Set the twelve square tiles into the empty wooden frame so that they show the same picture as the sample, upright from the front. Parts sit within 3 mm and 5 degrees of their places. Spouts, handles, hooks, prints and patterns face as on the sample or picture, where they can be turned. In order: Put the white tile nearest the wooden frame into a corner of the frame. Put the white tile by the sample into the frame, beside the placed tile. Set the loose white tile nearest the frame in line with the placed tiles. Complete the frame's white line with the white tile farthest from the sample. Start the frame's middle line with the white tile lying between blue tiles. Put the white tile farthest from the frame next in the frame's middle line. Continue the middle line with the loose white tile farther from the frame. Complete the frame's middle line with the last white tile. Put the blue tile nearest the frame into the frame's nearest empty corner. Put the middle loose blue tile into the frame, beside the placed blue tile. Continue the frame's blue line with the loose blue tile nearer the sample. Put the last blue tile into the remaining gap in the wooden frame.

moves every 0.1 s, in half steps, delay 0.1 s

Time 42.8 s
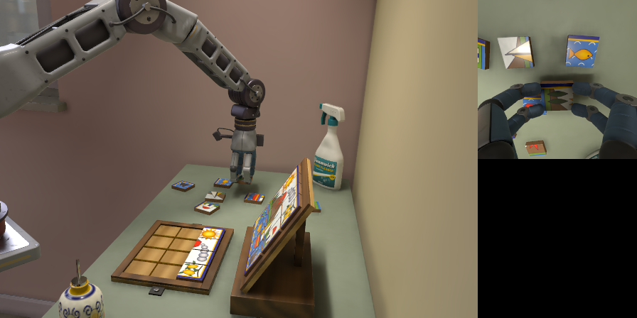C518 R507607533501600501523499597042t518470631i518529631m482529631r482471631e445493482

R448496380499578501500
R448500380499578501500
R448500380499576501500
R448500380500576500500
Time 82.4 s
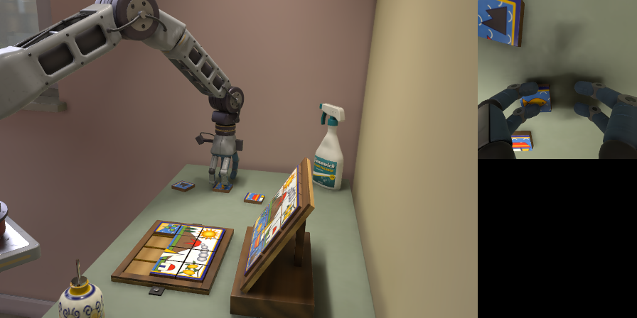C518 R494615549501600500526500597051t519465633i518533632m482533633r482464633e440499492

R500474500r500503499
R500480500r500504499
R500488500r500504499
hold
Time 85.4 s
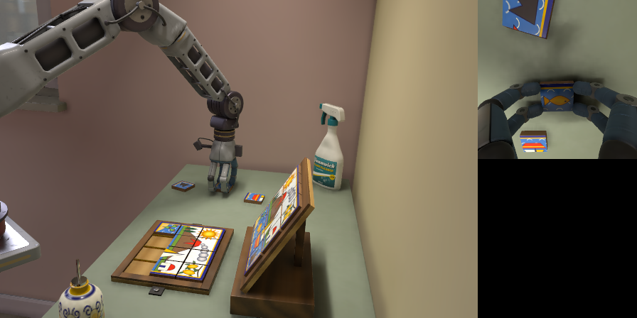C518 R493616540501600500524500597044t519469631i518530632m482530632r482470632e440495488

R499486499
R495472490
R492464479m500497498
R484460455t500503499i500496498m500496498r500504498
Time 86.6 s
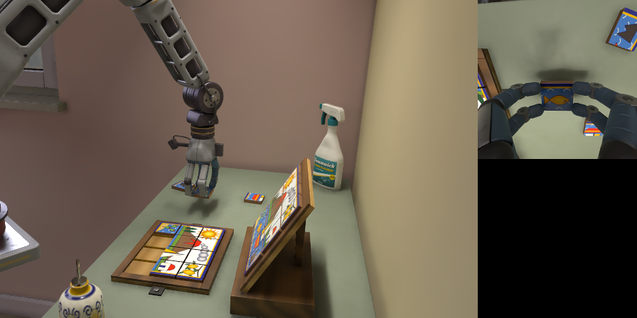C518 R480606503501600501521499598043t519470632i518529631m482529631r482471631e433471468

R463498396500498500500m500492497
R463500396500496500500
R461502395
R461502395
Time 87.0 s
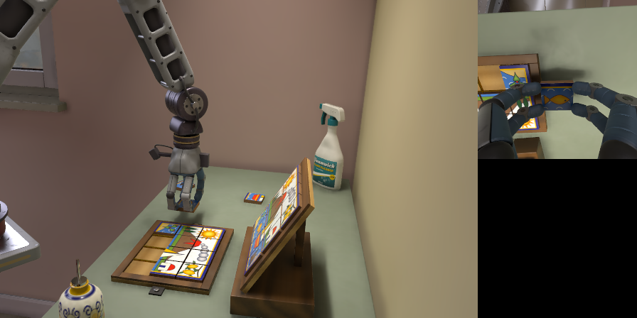C518 R473606482501600501519498598042t519470632i518529631m482529631r482471631e430464457

R463504396497498500500
R466508405
R471512417499496501500
R478514438
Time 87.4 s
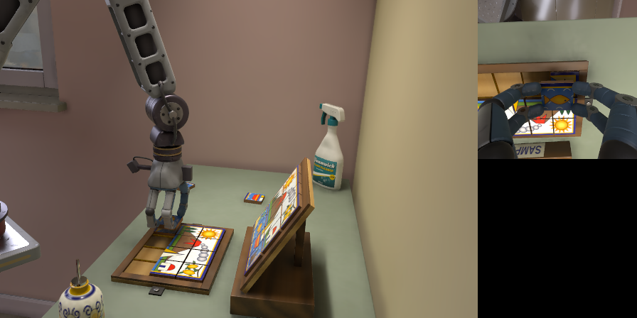C518 R465608462501600501518499598042t519470632i518529631m482529631r482471631e428460447

R486512462
R492508482
hold
hold
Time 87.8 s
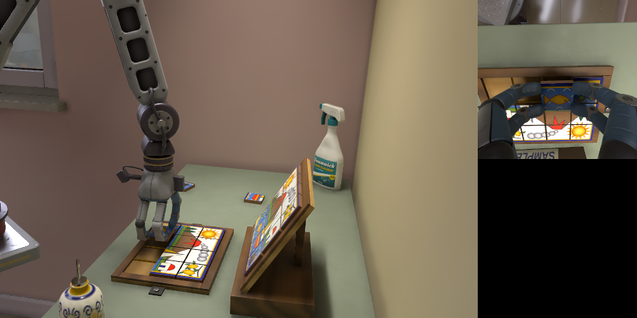C518 R463610455501600501517499599042t519470632i518529631m482529631r482471631e430459443

hold
R501506501
R499510501499500499500
R499514501
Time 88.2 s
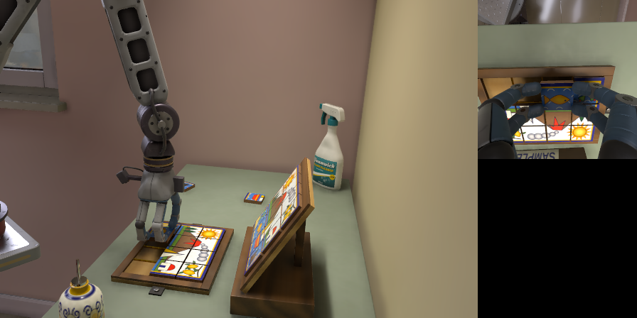C518 R463611455501600500517500599042t519470632i518529631m482529631r482471631e430460443

R499514501
R500512500
R500508500t500504498i500494498m500494498r500506497
R500506500t500501499i500498499m500498499r500502499
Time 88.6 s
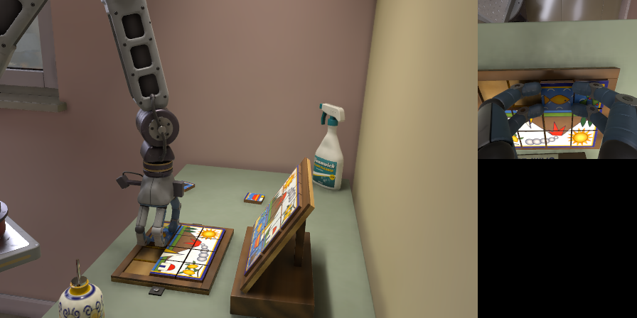C518 R463613455501600500517500599042t519470632i518529631m482529631r482471631e432461444

Rt500499500i500501500m500501500r500499500
hold
R500500500t500499500i500502500m500502500r500499500
R500492500t500498500r500498500
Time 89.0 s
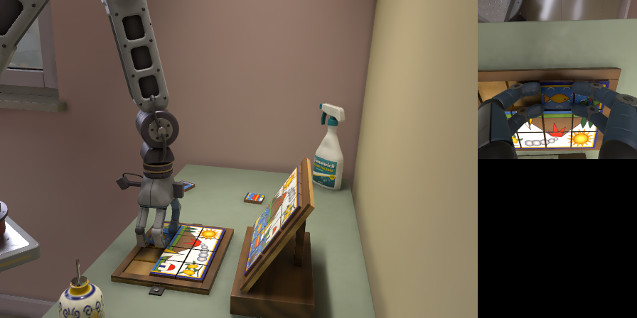C518 R463614455501600500517500599043t519470631i518529631m482529631r482471631e433462445

R501484501t500497501i500504500m500504500r500497500
R507478507i500504502m500504502r500496502
R516476518500502500500
R529476536m500501501r500499501
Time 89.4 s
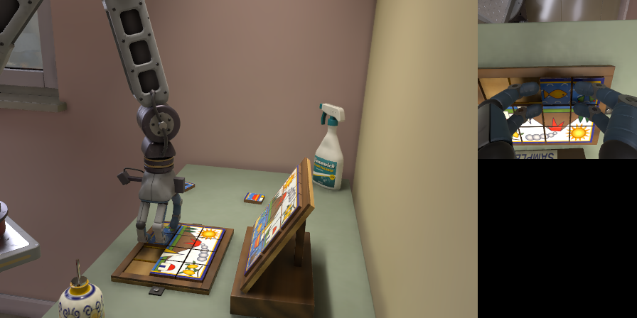C518 R464610456501600500517500599050t519467632i518533632m482533632r482467632e431460444

R543480554
R556486569500502500500
R562490577
R565494583503504500500
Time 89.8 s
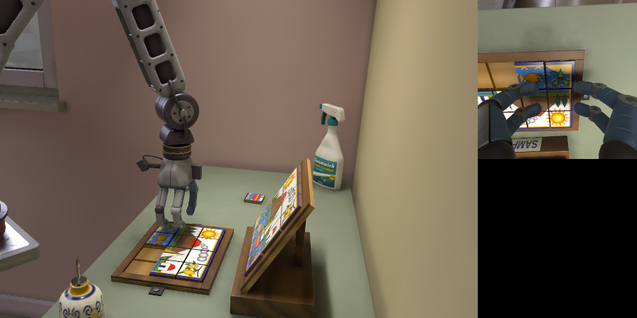C518 R473607467501600500519500598051t519467632i518534633m482533632r482467633e430461448

R565498583
R568500583500504500500
R568500583
R565500583501502499500
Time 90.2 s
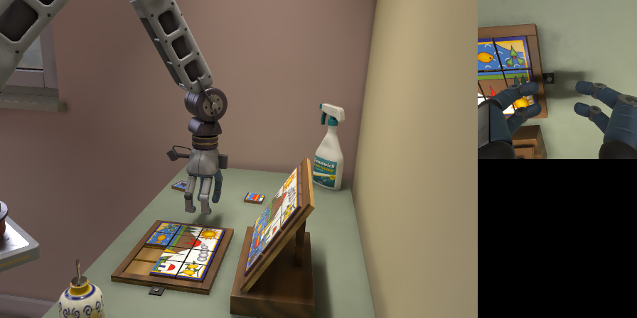C518 R486606484501600500521500598051t519467632i518534633m482533632r482467633e435467456

R566500581501502499500
R566500581
R566502581500504500500
R565504583
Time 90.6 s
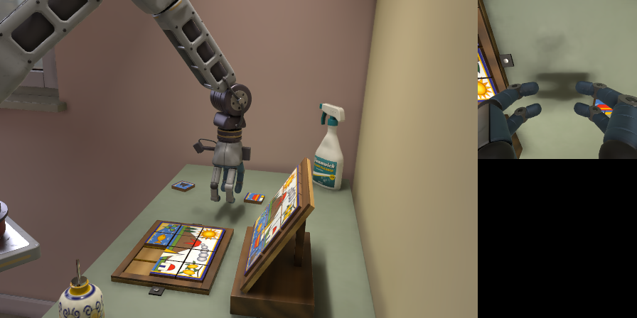C518 R499606500501600500522500597051t519467632i518534633m482533632r482467633e441476464

R565508583501504499500
R560510573
R550514564
R537516546
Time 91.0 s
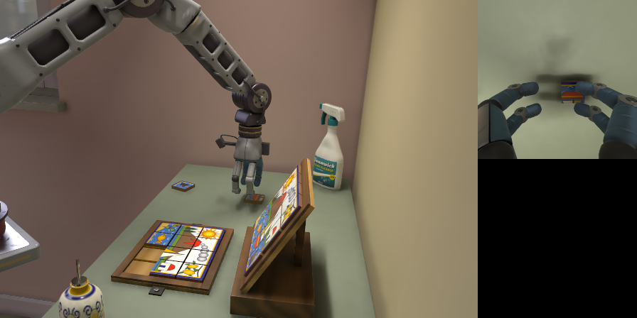C518 R512607516501600500525500597051t519467632i518534633m482533632r482467633e447488472

R524516530
R512510514
R504504504500502500500
hold
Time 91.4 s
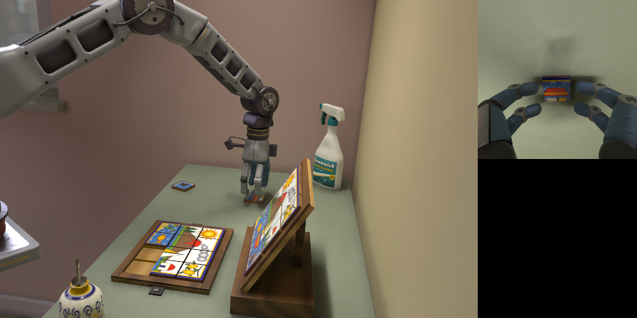C518 R516610522501600500525500597051t519467632i518534633m482533632r482467633e451496476

hold
hold
R497514500501498501500
R497526500
R497534500
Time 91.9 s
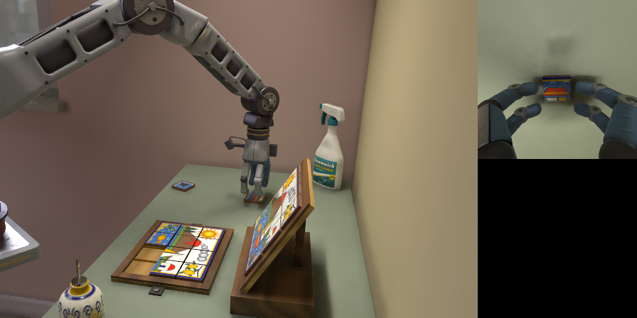C518 R516610522501600500525499597051t519467632i518534633m482533632r482467633e451496476

R500526500t500502498i500498498m500498498r500501498
R500518500t500503499i500496499m500497499r500503499
R500510500t500501499i500499499m500499499r500501499
Rt500501500i500498500m500498500r500502500
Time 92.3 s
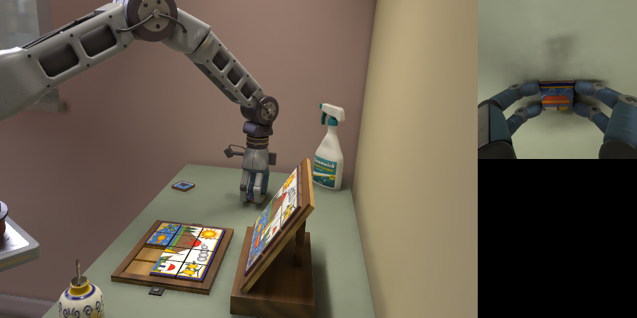C518 R516616522501600501525499597048t519468631i518532631m482532631r482468631e452499477

Rt500503500i500495499m500495499r500505499
hold
Rt500504498i500495497m500495497r500506497
R500500500m500495498
R500494500r500505498
R499486499i500496499
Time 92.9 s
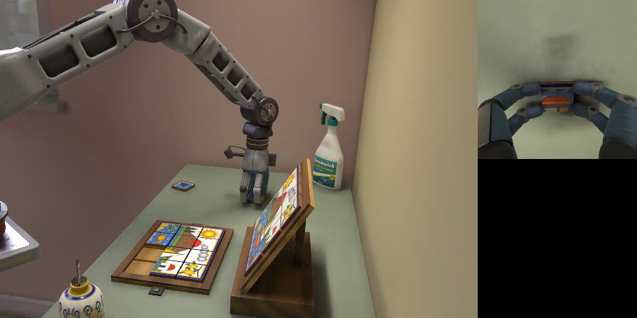C518 R516616522501600501525499597043t519470630i518529630m482529630r482471630e452499477

R494472492
R488462481
R475460460500498500500t500504499i500494499m500494498r500506499
R461466442i500493498m500493497r500506498
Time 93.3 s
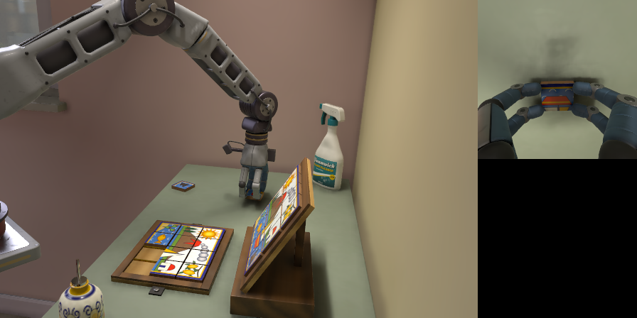C518 R515612520501600501525499597043t519471630i518529630m482529630r482471630e451495476

R450476425500498500500t500505498i500492498m500492497r500507498
R442484418500498500500i500491497m500491497r500508497
R439492413t500506498i500490497m500490497r500509497
R438496411500498500500
